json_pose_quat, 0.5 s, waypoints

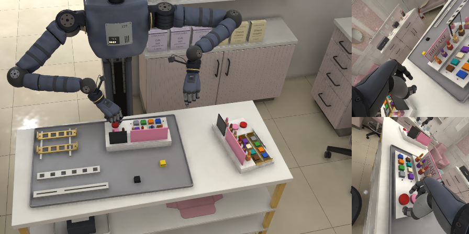R 382 -74 56, 2 2 -100, 54 84 2, 26, tips 15 18 124, 15 75 125, 6 44 68, -10 41 59, -22 41 53. L 444 266 181, 11 4 -99, -93 37 -9, 8, tips 15 -30 124, 15 -62 125, 6 -44 74, -10 -40 65, -21 -40 60. Base. Camera 1764 -155 1468, -68 19 -71, 22 97 5
{"right": {"position": [0.382, -0.074, 0.056], "rotation": [0.005, 0.284, 0.959, 0.010], "gripper": 0.026, "thumb": [0.015, 0.018, 0.124], "index": [0.015, 0.075, 0.125], "middle": [0.006, 0.044, 0.068], "ring": [-0.010, 0.041, 0.059], "little": [-0.022, 0.041, 0.053]}, "left": {"position": [0.444, 0.266, 0.181], "rotation": [0.059, -0.562, 0.825, -0.015], "gripper": 0.008, "thumb": [0.015, -0.030, 0.124], "index": [0.015, -0.062, 0.125], "middle": [0.006, -0.044, 0.074], "ring": [-0.010, -0.040, 0.065], "little": [-0.021, -0.040, 0.060]}, "base": [0.000, 0.000, 0.000]}

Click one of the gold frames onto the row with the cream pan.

{"right": {"position": [0.388, -0.238, 0.069], "rotation": [0.133, 0.172, 0.975, 0.039], "gripper": 0.027, "middle": [0.006, 0.044, 0.074], "ring": [-0.010, 0.040, 0.065], "little": [-0.021, 0.039, 0.058]}, "left": {"position": [0.420, 0.079, 0.140], "rotation": [0.141, -0.378, 0.914, -0.042], "gripper": 0.009, "thumb": [0.015, -0.029, 0.124], "index": [0.015, -0.065, 0.125], "middle": [0.006, -0.044, 0.075], "ring": [-0.010, -0.040, 0.066], "little": [-0.021, -0.038, 0.060]}}
